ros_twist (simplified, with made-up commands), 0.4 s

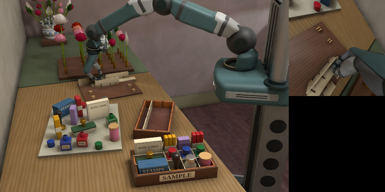R 696 -89 40, -38 -35 -86, 74 43 -51, 0, tips 14 43 123, 22 52 125, 4 51 125. Base. Camera 190 1269 637, 19 -88 -44, -98 -19 -2

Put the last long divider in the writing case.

twist: {linear: {x: -0.121, y: -0.081, z: 0.058}, angular: {x: -0.04, y: -0.36, z: -0.19}}
gripper: {position: 0.000}
thumb: {thumb_x: 0.000, thumb_y: 0.000, thumb_z: 0.000}
index: {index_x: 0.000, index_y: 0.000, index_z: 0.000}
middle: {middle_x: 0.000, middle_y: 0.000, middle_z: 0.000}
cmd_vel: {linear: {x: 0.000, y: 0.000}, angular: {z: 0.000}}
